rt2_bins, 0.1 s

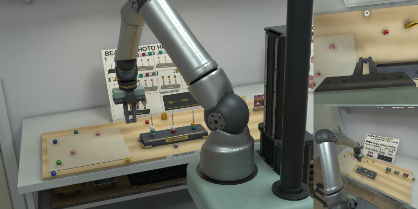R 229 -466 73, 0 0 -100, -100 -3 0, 15. Base. Camera 416 990 682, -18 -92 -36, -97 22 -6

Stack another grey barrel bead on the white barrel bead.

0 113 137 138 128 128 128 231 128 128 128
